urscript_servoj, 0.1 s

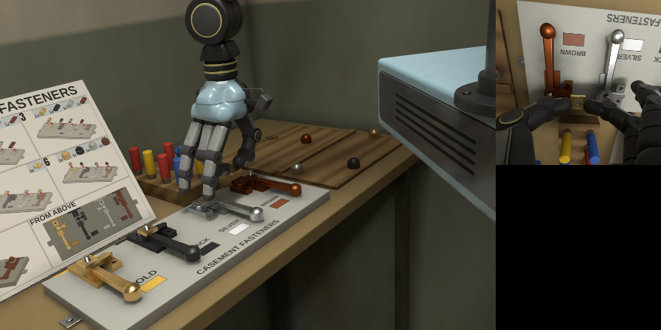R joints -29 43 20 115 -29 26 -67, 474 422 75, -1 2 -100, -73 69 2, 16, tips 0 -22 158, 30 94 176, 0 18 160, -30 95 176. Torso joints 621. Base. Camera -372 403 401, 94 -1 -35, -6 -99 -11
servoj([-0.4996, 0.7582, 0.3508, 2.0003, -0.5048, 0.4601, -1.1663])
rq_move(228)
set_thumb([0.000, -0.022, 0.158])
set_index([0.030, 0.094, 0.176])
set_middle([0.000, 0.018, 0.160])
set_ring([-0.030, 0.095, 0.176])
set_torso([0.621])
set_base([0.000, 0.000, 0.0000])

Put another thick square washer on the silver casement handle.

servoj([-0.5631, 0.7683, 0.3538, 1.9864, -0.4926, 0.4677, -1.1145])
rq_move(252)
set_thumb([0.000, -0.016, 0.155])
set_middle([0.000, 0.008, 0.155])
set_base([0.000, 0.000, 0.0003])
